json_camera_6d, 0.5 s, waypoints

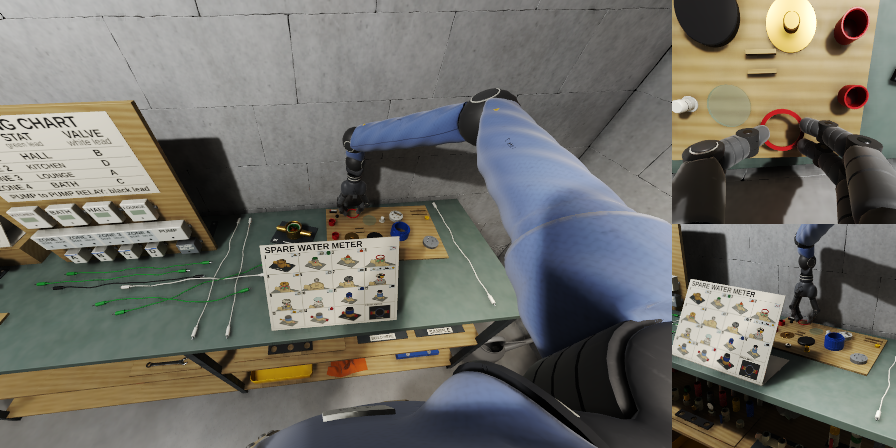R 75 -65 1132, 0 69 73, -100 -3 3, 37, tips 0 -30 176, 15 30 178, -15 29 178. Base. Head -16 46. Camera 824, 0 -69 -72
{"arm": {"position": [0.075, -0.065, 1.132], "rotation": [-0.038, 0.728, -0.685, -0.999, -0.028, 0.026], "gripper": 0.037, "thumb": [0.000, -0.030, 0.176], "index": [0.015, 0.030, 0.178], "middle": [-0.015, 0.029, 0.178]}, "base": [0.000, 0.000, 0.000], "head": [-0.279, 0.803]}

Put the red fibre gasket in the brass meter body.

{"arm": {"position": [0.075, -0.077, 1.119], "rotation": [-0.038, 0.726, -0.687, -0.999, -0.027, 0.026], "gripper": 0.022, "thumb": [0.000, -0.027, 0.175], "index": [0.015, 0.028, 0.177], "middle": [-0.015, 0.028, 0.177]}, "base": [0.000, 0.000, 0.000], "head": [-0.277, 0.803]}
